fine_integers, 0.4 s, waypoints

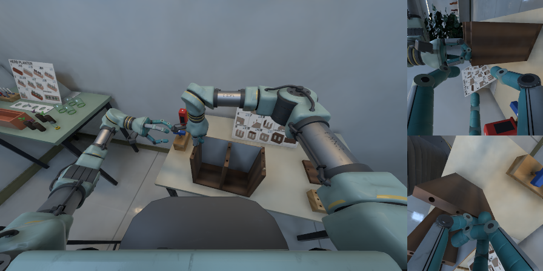R 485 27 240, 2 0 -100, 98 -21 2, 21, tips 0 6 128, -23 -15 108, 21 3 119. L 518 170 267, -15 -96 -23, -48 27 -84, 60, tips 0 38 147, 33 -19 147, -33 -19 147. Base. Head 0 49. Camera 99 1 728, 66 0 -75, 0 -100 0
48514,2661,24033,24347,19648,166,2064,0,562,12751,-2339,-1509,10827,2134,273,11878,51850,16954,26667,4221,-21376,16260,5975,0,3816,14656,3278,-1903,14664,-3254,-1877,14680,0,0,0,14,8515

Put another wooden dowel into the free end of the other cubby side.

48749,2552,22604,24366,19699,-15,3024,0,1969,11361,-1932,-1159,11609,2321,-1356,10660,51225,14685,27006,3658,-20533,16976,5973,0,3824,14654,3259,-1914,14654,-3258,-1888,14674,6,-14,1,21,8514
